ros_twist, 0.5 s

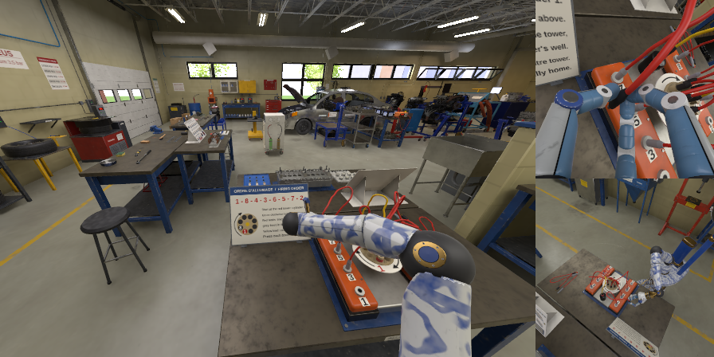R 655 102 229, 73 -40 -55, -45 -89 5, 5, tips 0 -15 146, 7 6 143, -5 6 142. Base. Camera 29 174 752, 86 22 -46, 25 -97 0

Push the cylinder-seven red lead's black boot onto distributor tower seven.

twist: {linear: {x: -0.024, y: -0.080, z: 0.192}, angular: {x: -0.07, y: -0.16, z: 0.14}}
gripper: {position: 0.012}
thumb: {thumb_x: 0.000, thumb_y: 0.000, thumb_z: 0.000}
index: {index_x: 0.000, index_y: 0.000, index_z: 0.000}
middle: {middle_x: 0.000, middle_y: 0.000, middle_z: 0.000}
cmd_vel: {linear: {x: 0.000, y: 0.000}, angular: {z: 0.000}}
